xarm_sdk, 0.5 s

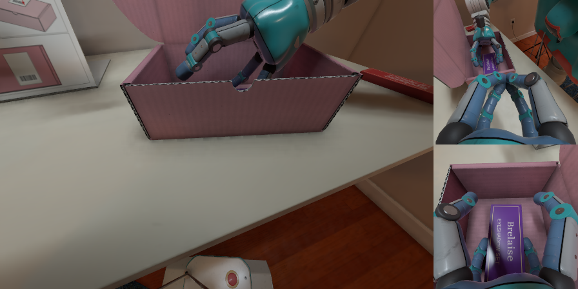R 390 3 41, -5 79 -61, 73 -39 -56, 91, tips 0 -58 123, 57 0 123, 0 46 124, -47 0 124. L 357 174 179, -16 -90 -41, -74 -16 65, 3, tips 0 8 122, 6 0 123, 0 -8 122, -8 0 121. Base. Head 2 46. Camera 178 -17 135, 68 4 -73, 4 -100 -2
right.set_servo_cartesian([389.8, 3.1, 40.8, -137.4, -33.6, 34.6])
right.set_gripper_position(611)
right.move_thumb(0.0, -57.6, 123.4)
right.move_index(57.2, 0.0, 123.1)
right.move_middle(0.0, 46.5, 124.1)
right.move_ring(-47.0, 0.0, 124.1)
left.set_servo_cartesian([356.9, 174.1, 179.3, 122.1, -39.8, -32.1])
left.set_gripper_position(21)
left.move_thumb(0.0, 8.3, 122.0)
left.move_index(6.4, 0.0, 122.7)
left.move_middle(0.0, -8.2, 122.3)
left.move_ring(-8.1, 0.0, 121.4)
base.move(0.0, 0.0, 0.0)
head.move(2.2, 45.8)

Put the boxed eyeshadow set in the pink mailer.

right.set_servo_cartesian([389.9, 4.4, 42.9, -137.5, -33.7, 34.6])
right.set_gripper_position(606)
right.move_thumb(0.0, -56.9, 123.3)
right.move_index(57.6, 0.0, 123.0)
right.move_middle(0.0, 46.6, 124.3)
right.move_ring(-45.1, 0.0, 124.3)
left.set_servo_cartesian([356.7, 174.3, 179.4, 122.3, -39.9, -32.1])
left.set_gripper_position(1)
left.move_thumb(0.0, 6.7, 121.2)
left.move_index(0.5, 0.0, 120.0)
left.move_middle(0.0, -5.8, 121.1)
left.move_ring(-5.5, 0.0, 120.3)
